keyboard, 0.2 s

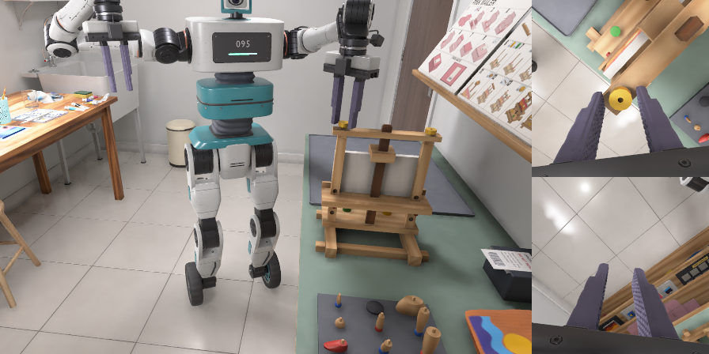R -387 234 1018, 7 99 -12, 83 0 56, 30. L 209 283 920, 0 100 0, 70 0 -72, 40. Base. Camera 1379, 1 44 90, 100 -3 0

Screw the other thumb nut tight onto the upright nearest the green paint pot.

L> q2 x40
